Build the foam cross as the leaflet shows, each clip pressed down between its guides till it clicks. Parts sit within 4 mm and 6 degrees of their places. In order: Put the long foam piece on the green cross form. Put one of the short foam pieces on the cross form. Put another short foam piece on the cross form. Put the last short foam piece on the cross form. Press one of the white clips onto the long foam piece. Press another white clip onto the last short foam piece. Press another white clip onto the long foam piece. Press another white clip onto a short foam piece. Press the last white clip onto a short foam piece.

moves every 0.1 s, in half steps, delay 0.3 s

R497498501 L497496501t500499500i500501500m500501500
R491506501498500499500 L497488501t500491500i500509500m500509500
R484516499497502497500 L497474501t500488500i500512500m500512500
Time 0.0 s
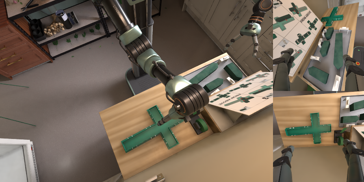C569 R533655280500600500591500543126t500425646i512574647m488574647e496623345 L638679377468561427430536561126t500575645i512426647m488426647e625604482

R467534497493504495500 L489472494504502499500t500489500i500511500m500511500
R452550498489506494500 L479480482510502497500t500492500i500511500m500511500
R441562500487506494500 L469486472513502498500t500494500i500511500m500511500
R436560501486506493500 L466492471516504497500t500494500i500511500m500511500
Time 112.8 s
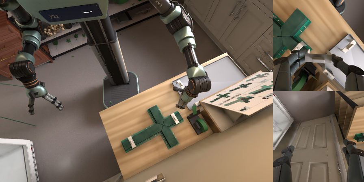C569 R370675294506580440597508521126t500425646i512574647m488574647e345642405 L552701312490599504533500594060t500539645i512461646m488461647e541632387

L434500441500466500500
L434502441498464499500
L436504442498464499500
L436504442500466500500
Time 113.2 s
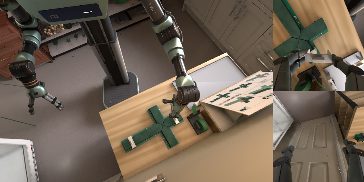C569 R370675295506580440597508521126t500425646i512574647m488574647e345642405 L538701299489599501509500600060t500539645i512461646m488461647e529639377

L436508442500466500500
L436512442498466499500
L436520442498466499500
L439526443498468499500
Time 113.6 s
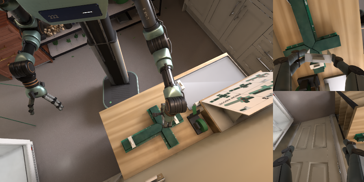C569 R370675294506580440597508521126t500425646i512574647m488574647e345642405 L525702286489599498483500599060t500539645i512461646m488461647e516642366

L457532460500476500500
L476530479500486500500
L489520494
hold
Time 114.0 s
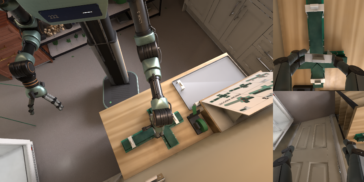C569 R370675294506580440597508521126t500425646i512574647m488574647e345642405 L512706274490599495460500591060t500539645i512461646m488461647e504641355

hold
hold
hold
hold
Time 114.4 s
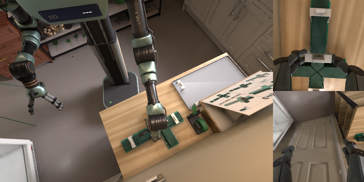C569 R370675294506580440597508521126t500425646i512574647m488574647e345642405 L508711271491599495454500589060t500539645i512461646m488461647e502639351

L502498501
hold
hold
L501498503
hold
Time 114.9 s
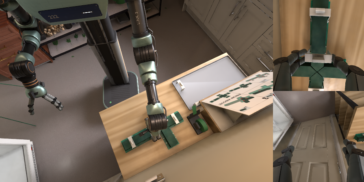C569 R370675294506580440597508521126t500425646i512574647m488574647e345642405 L508711271491599495454500589060t500539645i512461646m488461647e502639351

hold
L500510500
L500522500
L499532502
L499536502
L499534502
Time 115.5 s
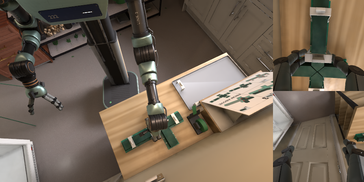C569 R370675295506580440597508521126t500425646i512574647m488574647e345642405 L509712271491599495454500589060t500539645i512461646m488461647e502639351

L499526502
L499514504
hold
hold
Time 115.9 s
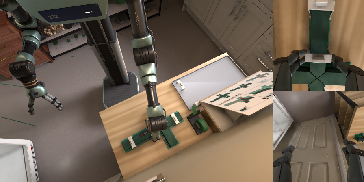C569 R370675294506580440597508521126t500425646i512574647m488574647e345642405 L509719270490599495454500589060t500539645i512461646m488461647e501638349

hold
L499512502
L500526500
L500530500
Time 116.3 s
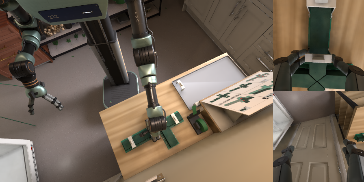C569 R370675294506580440597508521126t500425646i512574647m488574647e345642405 L508721271491599495454500589060t500539645i512461646m488461647e501637348

L499524502
L501526504
L501522504
L501514504
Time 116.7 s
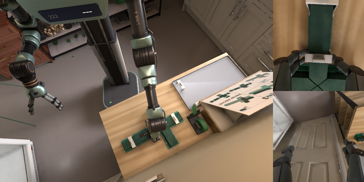C569 R370675295506580440597508521126t500425646i512574647m488574647e345642405 L508724270490599495454501589060t500539645i512462646m488462646e501636345

L501504504
L501498504
L501492504
hold
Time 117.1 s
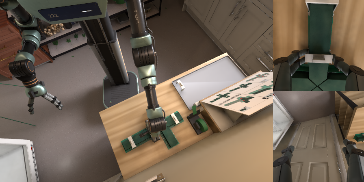C569 R370675295506580440597508521126t500425646i512574647m488574647e345642405 L508724270491599494454501589060t500540645i512462646m488462646e501635345

L499492504
hold
hold
hold
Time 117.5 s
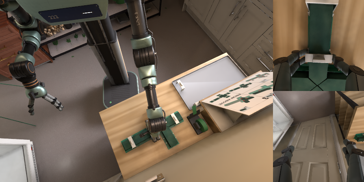C569 R370675294506580440597508521126t500425646i512574647m488574647e345642405 L509724270491599495454500589060t500540645i512462646m488462646e501637347

L499494502
L499496502t500473493i500520496m500520496
Lt500491499i500507499m500507499
Lt500501500i500499500m500499500
Lt500502500i500498500m500498500
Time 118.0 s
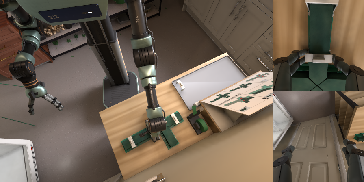C569 R370675294506580440597508521126t500425646i512574647m488574647e345642405 L508724270491599495454500589060t500540645i512462646m488462646e501637347

Lt500503500i500497500m500497500
Lt500503500i500497500m500497500
Lt500506500i500495500m500495500
Lt500504500
L501500503
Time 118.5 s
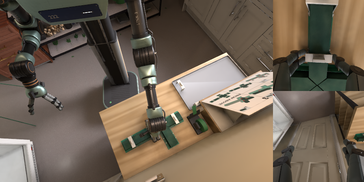C569 R370675294506580440597508521126t500425646i512574647m488574647e345642405 L508724270491599495454500589067t500543645i512459646m488459646e501636347

hold
L501496503
L499480504
L503464510501500498500t500502500i500497500m500497500
L522454533502500494500
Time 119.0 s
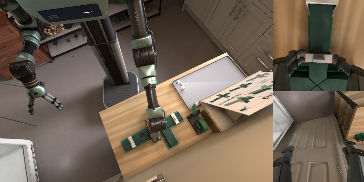C569 R370675294506580440597508521126t500425646i512574647m488574647e345642405 L509724270491599495454500589075t500547645i512455646m488455646e501636346

L542458563505500491500m500498500
L556468583506500487500
L558478590507500486500
L561486591509500486500
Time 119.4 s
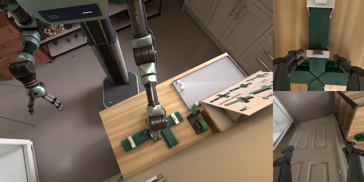C569 R370675294506580440597508521126t500425646i512574647m488574647e345642405 L510718273492600495454501589079t500548645i512453646m488453646e502639352

L561490591509500486500
L559494586507500486500
L558496588507500486500
L560494591509502486500
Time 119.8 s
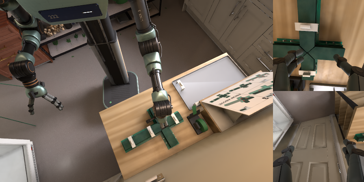C569 R370675295506580440597508521126t500425646i512574647m488574647e345642405 L522713290502600500454501589080t500549645i512452646m488452646e508645369

L558494590509502486500
L558496590509500486500
L558498588506500487500
L560498589507500486500
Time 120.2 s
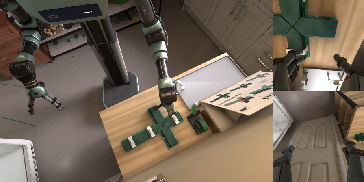C569 R370675294506580440597508521126t500425646i512574647m488574647e345642405 L535712309512599505455501589080t500549645i512452646m488452646e517645384

L558498588507500486500
L558498588507500486500
L558500588509500486500
L546502569506500489500
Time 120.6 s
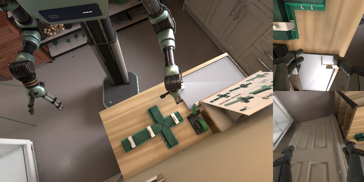C569 R370675294506580440597508521126t500425646i512574647m488574647e345642405 L548711327522597510455501589080t500549645i512452646m488452646e528640399

L528504546505500493500
L513502524
hold
hold
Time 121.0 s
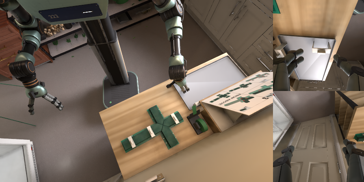C569 R370675295506580440597508521126t500425646i512574647m488574647e345642405 L559712344531594515455501589080t500549645i512452646m488452646e537632411

hold
hold
hold
L497510501
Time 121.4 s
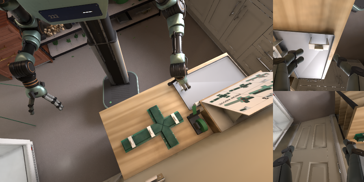C569 R370675295506580440597508521126t500425646i512574647m488574647e345642405 L561712347532593516455500589080t500549645i512452646m488452646e538630412

L497524501
L497536501
L498540499
L498538499
L498530499t500499500i500501500m500501500
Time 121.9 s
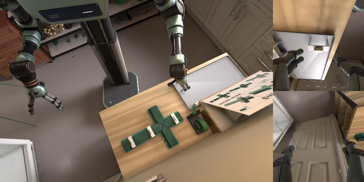C569 R370675295506580440597508521126t500425646i512574647m488574647e345642405 L561715347532593516455500589080t500549645i512452646m488452646e536632412

L499520502t500494500i500504500m500504500
L499510502t500496500
Lt500496500i500506500m500505500
Lt500495500i500506500m500505500
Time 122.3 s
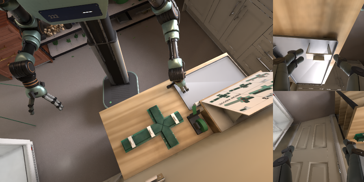C569 R370675295506580440597508521126t500425646i512574647m488574647e345642405 L561723347532593516455500589079t500549645i512452646m488452646e531636409

Li500505500m500505500
Lt500495500i500505500m500505500
Lt500500501i500500501m500505500
Lt500493500i500505500m500505500
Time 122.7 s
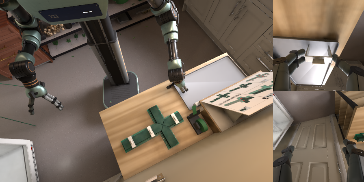C569 R370675295506580440597508521126t500425646i512574647m488574647e345642405 L561724347532593516455500589068t500543645i512458646m488458646e530637409

Lt500480496i500515498m500514498
Lt500468491i500524495m500523495
Lt500466490i500526495m500526495
L499496502t500466490i500528494m500528494
L497480501
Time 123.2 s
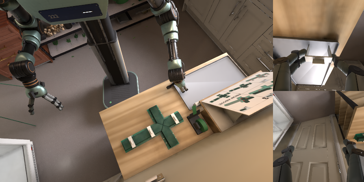C569 R370675295506580440597508521126t500425646i512574647m488574647e345642405 L561724347532593516455500589062t500540645i512461646m488461646e530637409

L496456499500502500500
L483432483500516500500
L466420465500534500500
L449432451500548500500
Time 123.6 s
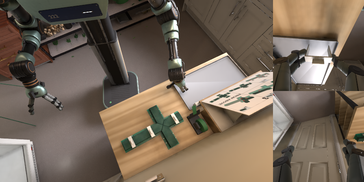C569 R370675295506580440597508521126t500425646i512574647m488574647e345642405 L561721347532593516455500590061t500539645i512461646m488461646e531636409

L441454444500558500500
L439472438500562500500
L439480437500562500500
L439486437500560500500
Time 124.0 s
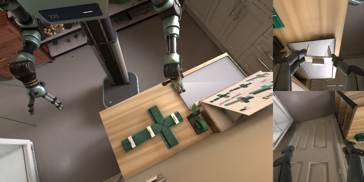C569 R370675295506580440597508521126t500425646i512574647m488574647e345642405 L553708339535593507480500598060t500539645i512461646m488461646e534633412

L441490439500560500500
L439494438500562500500
L441496439498562499500
L441500439498562499500
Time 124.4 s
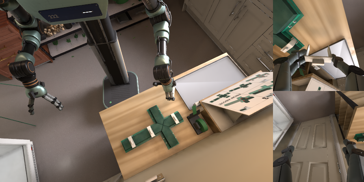C569 R370675295506580440597508521126t500425646i512574647m488574647e345642405 L541704325534594491525500597060t500539645i512461646m488461646e523641410

L441504437500562500500
L441512437500562500500
L445520440499560502500
L459530458499544502500
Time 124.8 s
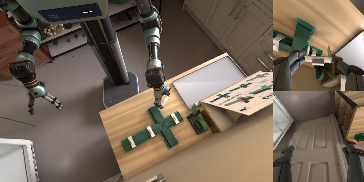C569 R370675295506580440597508521126t500425646i512574647m488574647e345642405 L528704311527593477564500577060t500539645i512461646m488461646e511646405

L476532477498524499500
L490522492498510499500
hold
hold
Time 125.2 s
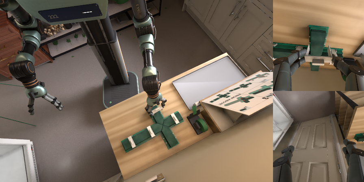C569 R370675294506580440597508521126t500425646i512574647m488574647e345642405 L518709300517594469587500549060t500539645i512461646m488461646e502649398

hold
L501512503500502500500
L503524503
L501534503
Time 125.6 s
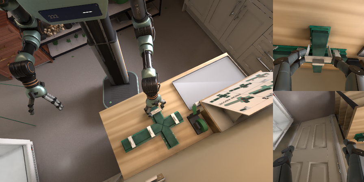C569 R370675295506580440597508521126t500425646i512574647m488574647e345642405 L517711299516593468589500546060t500539645i512461646m488461646e501649397

L501536503
L499534502
L499526502
L499514502
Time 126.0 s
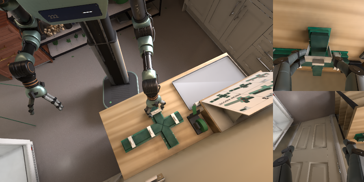C569 R370675294506580440597508521126t500425646i512574647m488574647e345642405 L517717300516593468589500546060t500539645i512461646m488461646e501649397

L501504503
hold
hold
hold
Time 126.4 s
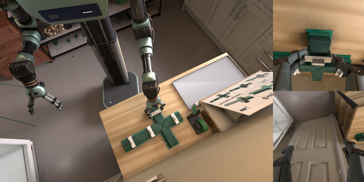C569 R370675294506580440597508521126t500425646i512574647m488574647e345642405 L517721299516593468589500546060t500539645i512461646m488461646e500650396

L499512502
L499526502
L499530502
L499526502
L499526504
L501524504503500503500
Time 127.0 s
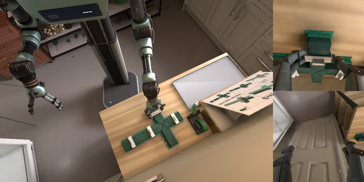C569 R370675295506580440597508521126t500425646i512574647m488574647e345642405 L517724300516593468589500546060t500539645i512461646m488461646e500650395

L501516504
L501506504
L501498503
L499494502
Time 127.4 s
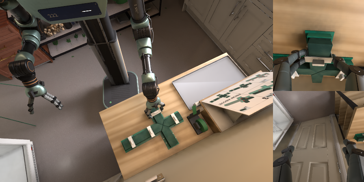C569 R369675295506580440597508521126t500425646i512574647m488574647e345642405 L517725299517593467589501546060t500539645i512462646m488462646e500650394

L499494502
hold
L499494502
hold
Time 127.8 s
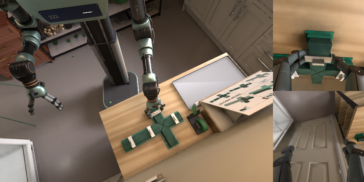C569 R370675294506580440597508521126t500425646i512574647m488574647e345642405 L517724299516594468589501546060t500539645i512461646m488461646e500650395

hold
L499496502
L499498502t500474493i500521496m500521496
Lt500491499i500507499m500507499
Lt500501500i500499500m500499500
Lt500502500i500498500m500498500
Lt500503500i500497500m500497500
Lt500503500i500496500m500496500
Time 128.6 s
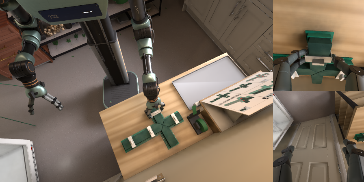C569 R370675295506580440597508521126t500425646i512574647m488574647e345642405 L517724300516594468589501546063t500540645i512460646m488460646e500650395

Lt500506500i500495500m500495500
Lt500504500
Lm500498500
hold
L501496503
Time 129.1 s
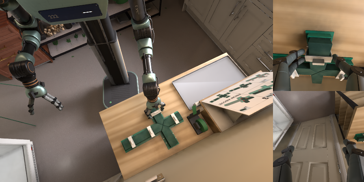C569 R370675294506580440597508521126t500425646i512574647m488574647e345642405 L517724299515594468589501546073t500546645i512455646m488455646e500650395

L501482503
L504464508t500502500i500498500m500498500
L518450527498500499500
L537444551m500498500
L556456570497500497500
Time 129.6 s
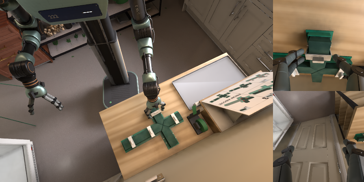C569 R370675294506580440597508521126t500425646i512574647m488574647e345642405 L517722300515594468589501546076t500547645i512454646m488454646e500650395

L567476576495500496500
L574490574494502498500
L579496570496502499500
L585498559496500499500
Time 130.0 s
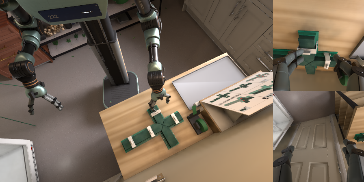C569 R370675294506580440597508521126t500425646i512574647m488574647e345642405 L526712310517593466589500545079t500548645i512452646m488452646e510646406

L592498547495500496500
L599500532495502496500
L603500521494502498500
L602498506494500498500
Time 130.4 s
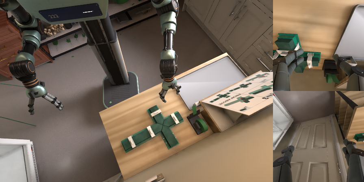C569 R370675295506580440597508521126t500425646i512574647m488574647e345642405 L543711324518591463589501545079t500548645i512452646m488452646e532632419

L603498496495500496500
L603498485495502496500
L598498481495502496500
L575502484
